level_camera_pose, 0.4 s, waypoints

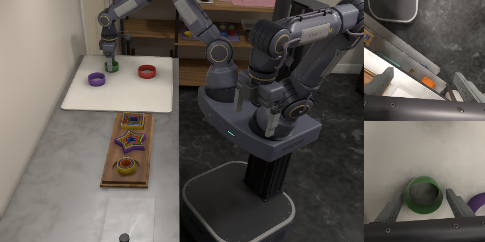R -293 801 1503, 0 100 0, 3 0 -100, 78. L 208 541 748, 0 100 0, 54 0 -84, 110. Base. Camera 833, 3 60 80, 100 -4 0
R427700626500600500503500400078 L552635437500600500554500416110 B500500500

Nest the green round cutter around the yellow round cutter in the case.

R427700626500600500503500400058
